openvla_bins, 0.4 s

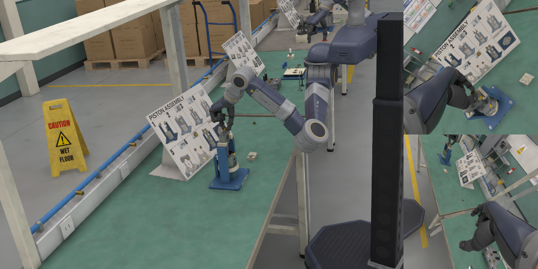R 558 -463 2228, 13 91 39, -92 26 -30, 49, tips 15 3 125, 15 90 125, 6 44 74, -10 40 66, -22 39 60. L 89 -30 1726, 12 91 40, 76 17 -63, 3, tips 16 -33 124, 16 -57 126, 7 -44 69, -10 -42 62, -22 -41 56. Base. Camera 874, -13 -91 -39

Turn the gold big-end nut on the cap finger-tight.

128 128 128 128 128 128 130 128 128 128 128 128 128 128 128 128 128 128 128 128 128 128 128 128 128 128 128 128 0 125 127 128 129 129 127 128 128 128 128 128 128 128 128 128 128 128 128
